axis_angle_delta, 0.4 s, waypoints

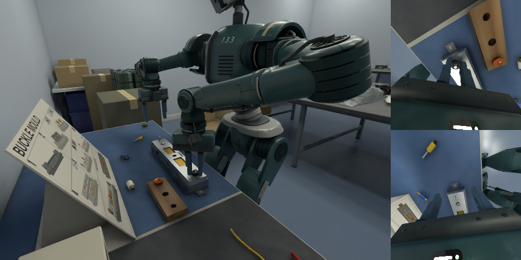R 327 -150 934, 0 0 -100, -100 1 0, 70. L 341 201 865, 0 1 -100, 77 -64 -1, 20. Base. Camera 590 645 1188, -46 -81 -36, -86 50 -3

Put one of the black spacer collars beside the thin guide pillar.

left position: 0.0 0.1 -0.9; gripper: 0.0
base: 0.0 0.0 0.0
